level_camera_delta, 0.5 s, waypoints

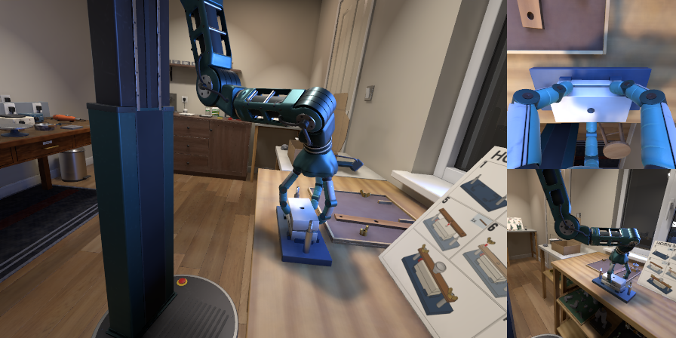R 153 243 518, 1 100 0, -53 0 -85, 69, tips 0 -41 152, 34 20 152, -42 24 153. Base. Camera 309, 3 29 96, 100 -9 0

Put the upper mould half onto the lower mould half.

R500500503500500500485t500504499i494496499m514492498 B500500500
